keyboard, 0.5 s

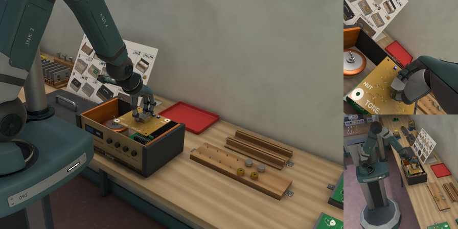R -71 567 1027, 1 100 -1, 59 0 81, 25, tips 15 27 124, 22 67 125, 5 68 125. Base. Camera 722, 2 48 88, 100 -5 0

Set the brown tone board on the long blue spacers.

> f12 w7 i1 e1 j1 x15 B 0 0 -0.1
